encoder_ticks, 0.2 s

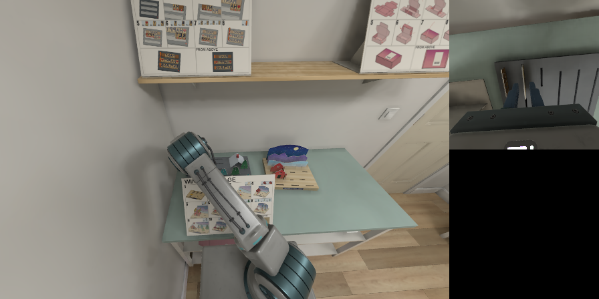R joints -45 58 -22 83 27 45 104, 569 310 68, 0 1 -100, 100 -1 0, 22. Torso joints 593. Base. Head -3 43. Camera 6 146 810, 73 -4 -68, -5 -100 0
1537,2706,1799,2988,2359,2558,3226,22,593,0,0,2048,2016,2538

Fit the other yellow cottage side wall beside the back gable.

1541,2728,1806,2983,2365,2541,3222,22,593,0,0,2048,2017,2538
